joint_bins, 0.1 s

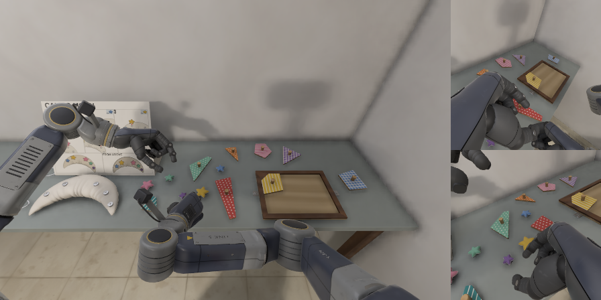R joints -18 49 -72 92 -10 -109 144, 437 144 860, 52 47 -71, 67 -75 0, 17, tips 15 24 124, 15 69 125, 6 43 74, -10 40 66, -22 39 60. L joints 59 74 -66 84 122 -81 4, 462 159 1009, -47 -62 -63, -80 60 0, 17, tips 15 -24 124, 15 -69 125, 6 -44 74, -10 -40 66, -22 -39 59. Torso joints 490. Base. Head 0 41. Camera 117 2 1359, 75 0 -66, 0 -100 0

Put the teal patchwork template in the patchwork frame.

117 131 131 116 130 131 132 44 128 128 128 128 128 128 128 128 128 128 128 128 128 128 128 128 128 128 128 128 128 128 44 128 128 128 128 128 128 128 128 128 128 128 128 128 128 128 128 128 128 128 128 128
